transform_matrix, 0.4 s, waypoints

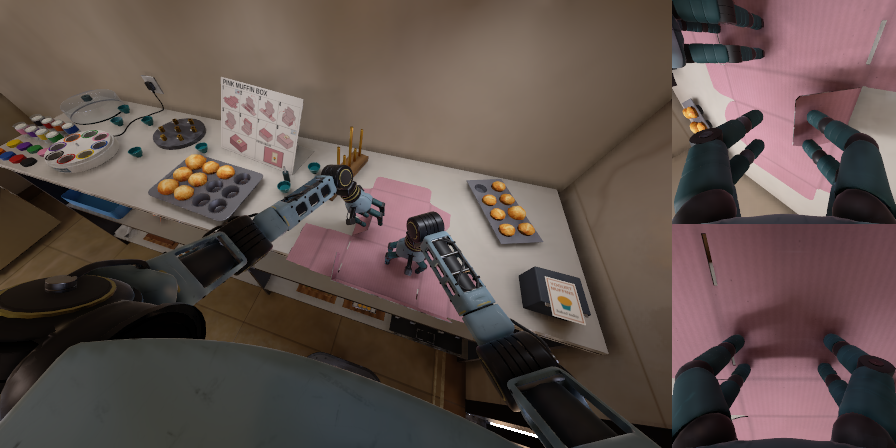R 497 -89 17, 6 0 -100, 2 100 0, 82, tips 18 -49 131, 19 49 131, -19 47 131, -19 -47 132. L 588 45 80, 15 -53 -83, 4 85 -53, 45, tips 19 31 131, 19 -30 131, -19 -30 131, -19 30 131. Base. Head 18 55. Camera 121 23 692, 54 18 -82, 31 -95 0
right matrix: -0.998 0.016 0.064 0.497 0.016 1.000 -0.001 -0.089 -0.064 0.000 -0.998 0.017; gripper: 0.082; thumb: 0.018 -0.049 0.131; index: 0.019 0.049 0.131; middle: -0.019 0.047 0.131; ring: -0.019 -0.047 0.132
left matrix: -0.988 0.038 0.148 0.588 -0.047 0.847 -0.530 0.045 -0.145 -0.531 -0.835 0.080; gripper: 0.045; thumb: 0.019 0.031 0.131; index: 0.019 -0.030 0.131; middle: -0.019 -0.030 0.131; ring: -0.019 0.030 0.131
base: 0.000 0.000 0.000
head: 0.315 0.959

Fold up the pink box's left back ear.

right matrix: -0.998 0.016 0.069 0.496 0.016 1.000 -0.003 -0.089 -0.069 -0.002 -0.998 0.012; gripper: 0.079; thumb: 0.019 -0.048 0.131; index: 0.019 0.048 0.131; ring: -0.019 -0.047 0.131
left matrix: -0.988 0.037 0.150 0.587 -0.049 0.846 -0.531 0.025 -0.147 -0.532 -0.834 0.044; gripper: 0.046; thumb: 0.018 0.032 0.131
